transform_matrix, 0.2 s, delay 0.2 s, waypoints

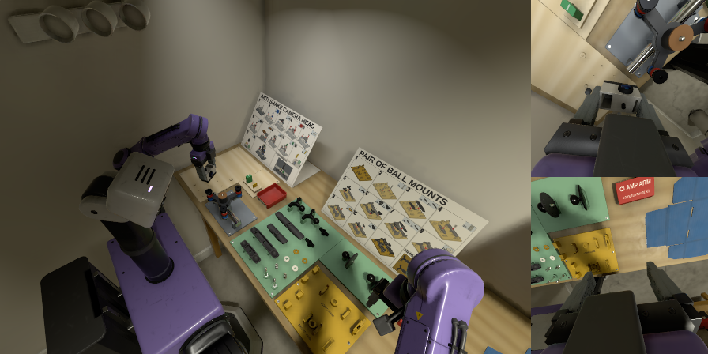R 401 -409 228, 0 0 -100, 0 -100 0, 94. L 345 352 142, 0 0 -100, -86 -51 0, 63. Base. Camera 102 -371 811, 42 57 -70, 79 -61 -2
right matrix: 1.000 0.000 0.000 0.401 0.000 -1.000 0.000 -0.409 0.000 0.000 -1.000 0.228; gripper: 0.094
left matrix: 0.508 -0.861 -0.002 0.345 -0.861 -0.508 0.000 0.352 -0.001 0.001 -1.000 0.142; gripper: 0.063
base: 0.000 0.000 0.000

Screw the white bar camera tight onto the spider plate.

right matrix: 1.000 0.000 0.000 0.401 0.000 -1.000 0.000 -0.410 0.000 0.000 -1.000 0.228
left matrix: 0.168 -0.986 0.004 0.344 -0.986 -0.168 -0.004 0.327 0.005 -0.003 -1.000 0.152; gripper: 0.055
base: 0.000 0.000 0.001
